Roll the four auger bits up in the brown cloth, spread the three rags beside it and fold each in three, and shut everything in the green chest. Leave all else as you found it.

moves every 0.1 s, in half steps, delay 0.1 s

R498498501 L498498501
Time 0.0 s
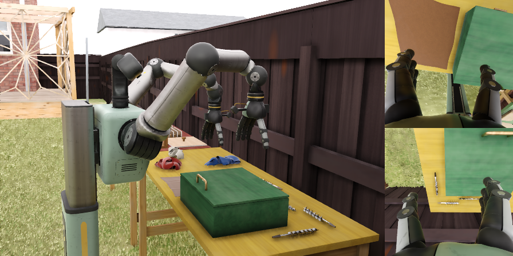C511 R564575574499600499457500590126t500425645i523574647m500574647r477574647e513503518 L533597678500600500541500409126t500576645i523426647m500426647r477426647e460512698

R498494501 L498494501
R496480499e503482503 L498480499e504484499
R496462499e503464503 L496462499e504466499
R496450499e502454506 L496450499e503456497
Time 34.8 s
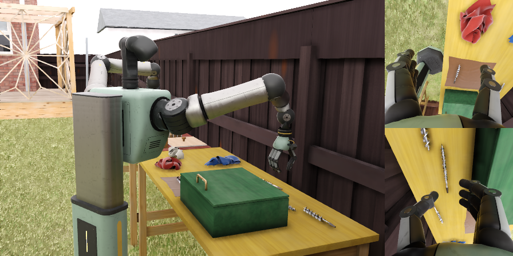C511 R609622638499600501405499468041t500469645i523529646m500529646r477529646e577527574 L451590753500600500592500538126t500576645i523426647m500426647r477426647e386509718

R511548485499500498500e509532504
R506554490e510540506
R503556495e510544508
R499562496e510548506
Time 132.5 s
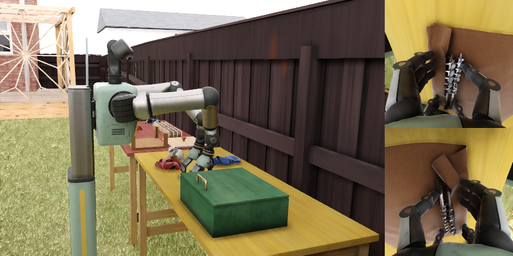C511 R516657690474596491409472469043t500469645i523530647m500530647r477529646e522542636 L505656722474596491591527530055t500537645i523465647m500465647r477465646e477543770

R498502499
hold
R498500499
R496500499 L498500499
R496502499 Lt500501500
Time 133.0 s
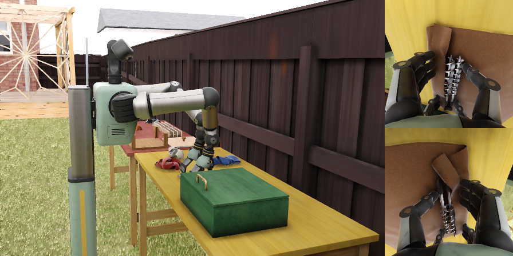C511 R516657690474596491409472469043t500469645i523530647m500530647r477529646e522543636 L505656722474596491591527530055t500537645i523465647m500465647r477465646e477544770

hold
R498500499 L498500501
Rt500500501
hold
Lt500499500
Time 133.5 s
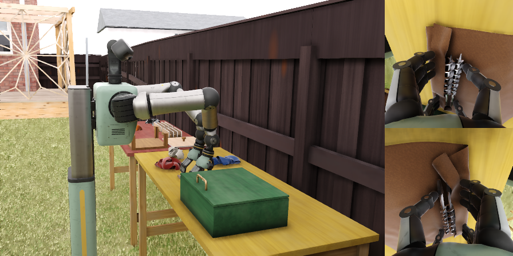C511 R516657690474596491409472469043t500469645i523530647m500530647r477529646e522543636 L505656722474596491591527530055t500538645i523465647m500465647r477465646e477544770

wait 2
R498502499503500495500 L499500498501498496500
R498502499504500493500t500499500 L499500498502498493500
hold
R498500499499500498500
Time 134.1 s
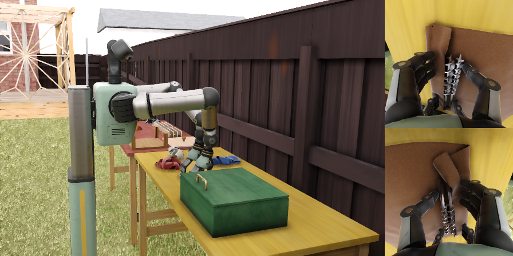C511 R516658690477597493408476469043t500469645i523530647m500530647r477529646e522543635 L505656722477597492592525531055t500537645i523465647m500464647r477465646e477544771

hold
hold
hold
R500498500501502498500t500501500i500499500m500499500 L500500500t500499500i500501500m500501500r500501500
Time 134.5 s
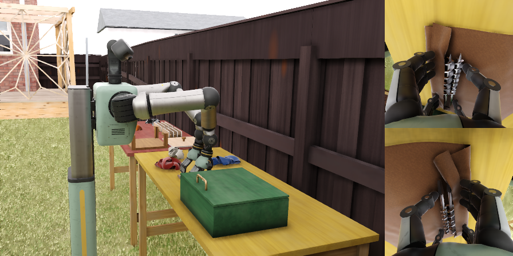C511 R516658690478597492408476469043t500469645i523530647m500530647r477529646e522542635 L505656722477597492592525531055t500537645i523465647m500464647r477465646e477544771

R502498499t500505500i500495500m500496500r500496500 L502500501t500495500i500505500m500505500r500504500
R502498501m500495500 L505500503501502502500r500505500
R502498501t500505500i500495500m500495500r500496500 L505500503t500495500i500505500m500505500
R504498501499500502500t500500499i500495500m500495500r500495500 L504502501499500502500t500495500i500505500m500505500r500505500
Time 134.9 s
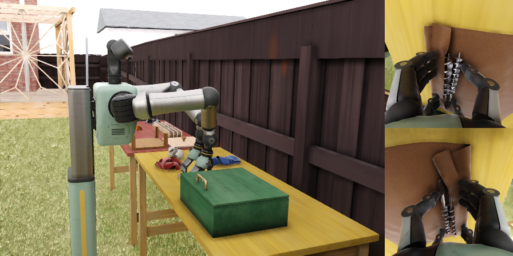C511 R516657690478597493408477469037t500473645i523525647m500527647r477528646e522542635 L506657722476597492592526531048t500533645i523469647m500468647r477468646e477544770

R504500501499500504500t500499500i500495500m500495500 L504500501497500505500t500499500i500505500m500505500r500505500
R502500501499500504500m500495500r500495500 L502498501498500507500i500501500m500501500r500501500
R502500501499500502500t500501500i500499500m500499500r500499500 L502498501500500506500t500495499i500502500m500502500r500502500
R502502499499500502500t500505499i500498499m500498499r500499500 L502498499499500504500t500490498i500504499m500504499r500503499
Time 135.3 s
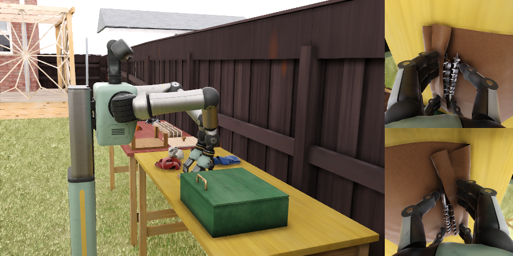C511 R517657690475597492408474469033t500472645i523522647m500522647r477524647e522543636 L507657723471595491590530530042t500531645i523473647m500471647r477472646e478545768

Rt500502500i500499500m500498500r500499500 Lt500488497i500506499m500506499r500505499
Rt500504500r500496500 Lt500490498i500506499m500506499r500505499
Rt500503500i500498500r500498500 Lt500504502i500498501m500500501r500500501
Rt500506498i500496499m500497499r500497499 Lt500507502
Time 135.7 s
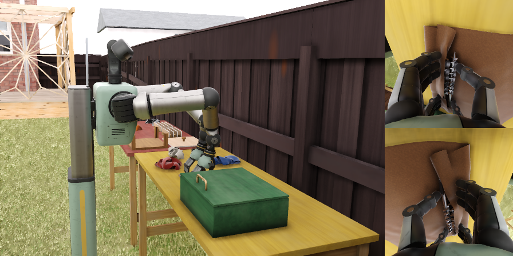C511 R518657690474596492409473470028t500475645i523521647m500521647r477523647e522543636 L508657723471595490590531530030t500522643i523477646m500475646r477475646e478545768

Ri500496499m500497499r500497499 Lt500508502r500498501
hold
Rr500498500 Lt500501500
Lt500499500
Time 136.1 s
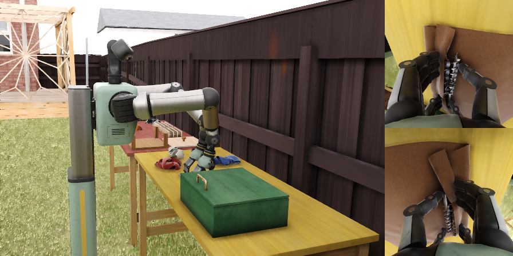C511 R518657690474596492409473470023t500479643i523518646m500519646r477521646e522543636 L508657723471595490590531530038t500529645i523474647m500474647r477474647e478545768

Rt500502500
Ri500499500 Lt500498500
Le504488491
Rt500498502i500503501m500502501r500500501
hold
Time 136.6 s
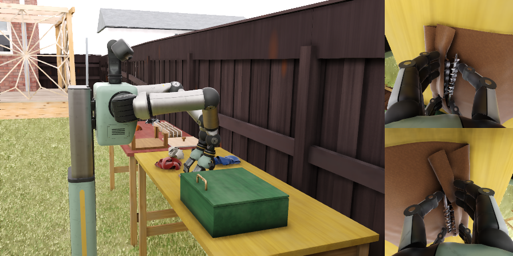C511 R518657690474596492409473470023t500479644i523518646m500520646r477521646e522543636 L508657723471595490590531530037t500528645i523474647m500474647r477474647e479543767

Rm500502501
R498498501t500499501
hold
hold
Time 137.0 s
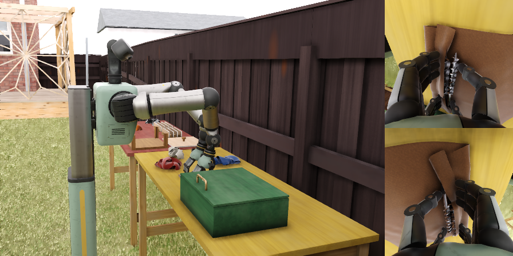C511 R518657690474596492409473470027t500476646i523520647m500521647r477521647e522543636 L508657723471595490590531530037t500528645i523474647m500474647r477474647e479543767

R498500499
Le502492493
Rt500501500 Le504480484
Rt500502499i500499500m500498500r500498500 Lt500498500i500502500m500502500r500501500e507478478
R499498498499500502500i500495500m500494500r500495500 L500496500499500502500t500495500i500505500m500506500r500505500
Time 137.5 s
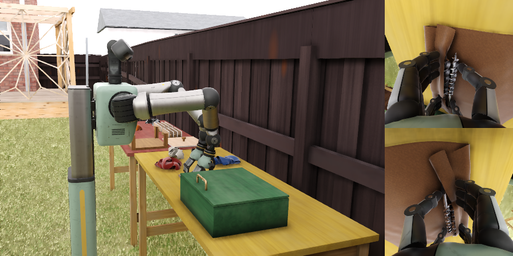C511 R518657690474596492409473470027t500476646i523520647m500521647r477521647e522543636 L508657723471595490590531530037t500528645i523474647m500474647r477474647e479540764

R502498499498500507500r500494500 L502498501497500505500t500494500i500506500
R502500501496498509500i500495500m500494500r500494500 L505500503496500509500t500499500i500506500m500507500r500505500e508524490
R502500501496498509500t500505499i500499499m500497499r500498499 L505500503497498513500t500499500i500501500m500503499r500502500
R504502501497500511500t500508498i500498499m500496498r500497498 L503500503495498514500t500494498i500502499m500505498r500503499
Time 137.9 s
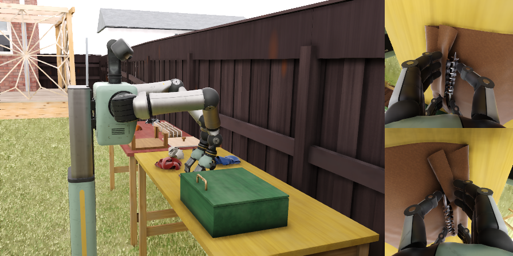C511 R518657690469595490410468470023t500477645i523516647m500518648r477517647e522544639 L508656723466593488588536530031t500525645i523480647m500477648r477477647e480542762

R504502501495500512500 L505500503495500514500t500492498i500503499m500505498r500504499
R504500501495500512500t500507498r500498499 L505500503496500516500
R505500503495500514500 L505500503496500516500m500504499
Rr500498500e495522520 L502500499496500509500t500496499m500504499
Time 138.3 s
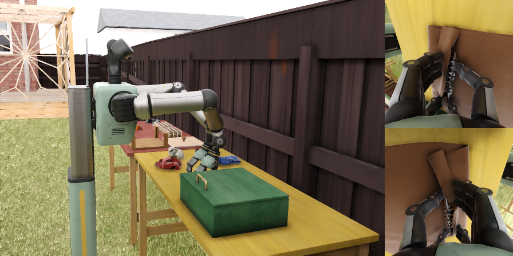C511 R519657691461591487414459471016t500482644i523515646m500516646r477516646e520546645 L510656724455588485584547528023t500520644i523482646m500479646r477480646e483546756

Lm500504499r500502499
R496498499500500500500i500499500 Li500501500
Rm500498500 Lt500498500r500502500
Rt500502500m500498500r500498500 Li500501500m500503500
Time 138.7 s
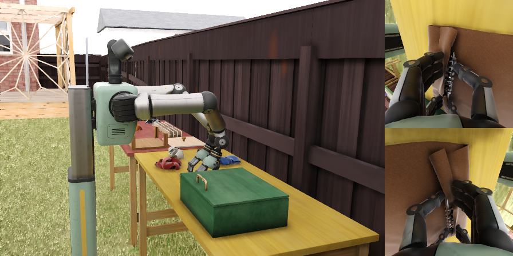C511 R520657691458590486415456471013t500484643i523514646m500515646r477515646e520548645 L510656724453587484582550528020t500518644i523483646m500482646r477481646e483546755

Li500501500
Ri500499500 Lt500503501i500497501m500499501r500499501
R500500500501500498500i500500499 L498500501501500498500t500506501i500495500m500496500r500496500
R502500501501500496500t500499500i500502500m500501500r500501500 L501500502503500495500t500507501i500495500m500496500r500496500e499512504
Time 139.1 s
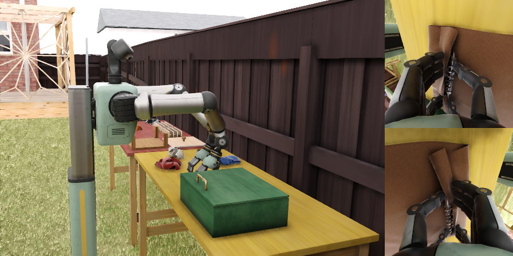C511 R520657691459590486415456471012t500484644i523514646m500515646r477515646e521548645 L510656724453587484583549528022t500520645i523481647m500480647r477480647e483546755

R504500501500500494500t500496501i500505501m500504500r500504500 L502498501502500493500i500497500m500496500e499510511
R506502500502502493500t500495501i500505501 L503498503502500491500t500502500r500499500e495506514
R504502501502502493500m500503500r500503500 L503498503504500491500t500499500m500499500
R504500499502500493500m500502500r500502500 L502498501504500491500t500499500m500501500r500501500
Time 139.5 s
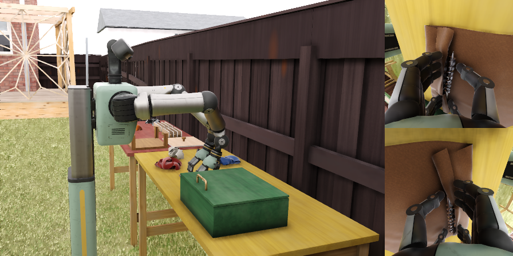C511 R521658692462592488413460471020t500481644i523518646m500519646r477519646e521547643 L511656724459590486585544529030t500524645i523479646m500477647r477477647e482547759

R504500501502500493500 L504498501504500491500m500501500r500501500
R504500501502500493500 L504500501502500493500m500502500r500502500
R502498501500500494500 L502502501503500495500
R502498501500500494500m500499500r500499500 L502502501502500493500m500503500
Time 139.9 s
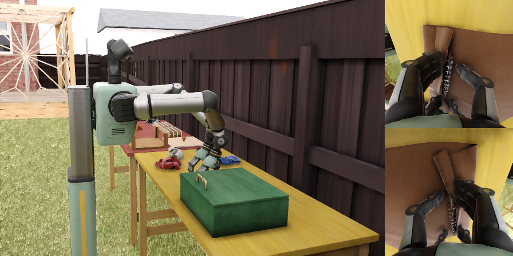C511 R522657692467594489411465471022t500480645i523519647m500520646r477521647e521547642 L513656725463592488587539530030t500524645i523479646m500476647r477476647e481545761

R503498503502500493500 L505504503502500493500r500504500
R504498501502500493500r500498500 L505504503502500493500m500504499
R504500501502500493500 L505504503504500493500m500505499r500505499
R504500501503500495500r500499500 L503506503504500493500m500505499r500506499
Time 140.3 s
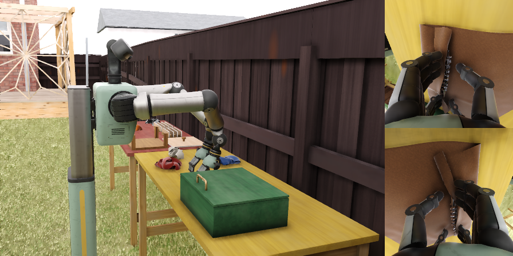C511 R523658692471595490410470470021t500480645i523519646m500519646r477519647e521546641 L514656725467594489589535530029t500524645i523479646m500477647r477476647e481544762

R504500501503500495500 L503506503502500493500m500505499
R502500501500500494500 L501506502502500493500m500503500
R502500501500500494500 L501504502502500493500m500501501
R502500501502500493500 L501504502504500493500m500499501
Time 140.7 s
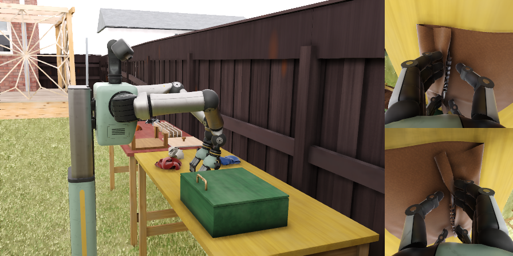C511 R525658693475596491408473470021t500480645i523519646m500519646r477519646e522545640 L515657726472595490590530530024t500524645i523479646m500482646r477481646e480544764

R502500501502500493500 L502502501504500493500r500499500
R502502499502500491500 L502502499504500491500m500498501
R504502499504500491500 L502504501504500491500m500497501r500498500
R504502501504500491500 L502502501502500491500m500497501
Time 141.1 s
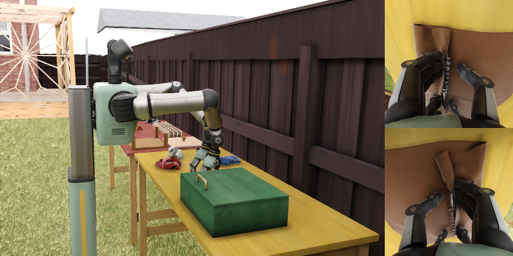C511 R526658693481598493407479469021t500480645i523519646m500519646r477519646e522545638 L516657726477597493592524531026t500524645i523479646m500481646r477480646e480543765

R502502501504500491500r500501500 L502504501504500491500m500497501r500499500
R502502501504500491500 L501504502504500491500
R502500501502500493500 L500504500502500493500
Lm500498500
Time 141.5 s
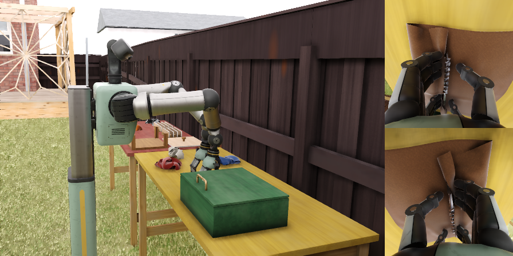C511 R527659694486599496406486469021t500480645i523519646m500519646r477519646e522544637 L518657726483598494593518532027t500524645i523479646m500479647r477479646e479543767

Lm500498500
Lr500500501
Rm500500501
hold
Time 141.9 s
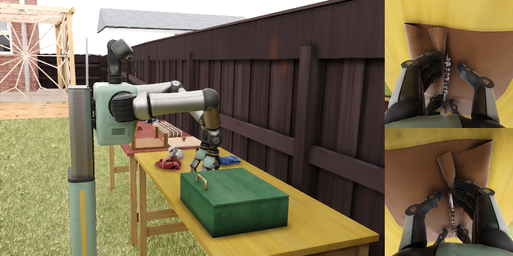C511 R527659694487599496406486469021t500480645i523519646m500519647r477519646e522544637 L518657726483598494593518532028t500524645i523479646m500478647r477479647e479543767

hold
R499498498 L498500501
R502496499499498502500 L499500502501502502500
R502496499 L501498502
R502496501499500502500 L501498502501500502500
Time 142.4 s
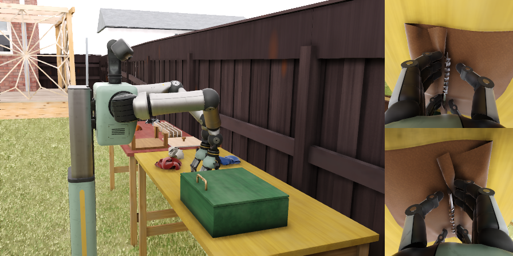C511 R528658694486599495406485468021t500480645i523519646m500519647r477519646e522544637 L518657726482598494593518531028t500524645i523479646m500478647r477478647e479543766

R502494501499500502500m500500499 L502496501501500502500m500501500
R502494501 L502494501499500504500
R502494501501500502500 L504494501
R502494501499500504500 L504496501499500502500r500501499
